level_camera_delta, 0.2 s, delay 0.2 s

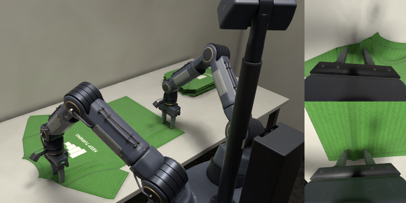R 120 946 1435, 0 100 0, -67 0 75, 49. L -341 946 1029, 0 100 0, -67 0 74, 47. Base. Camera 961, 2 49 87, 100 -4 0

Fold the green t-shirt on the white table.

R500503499500500500491 L500503499500500500492 B500500500
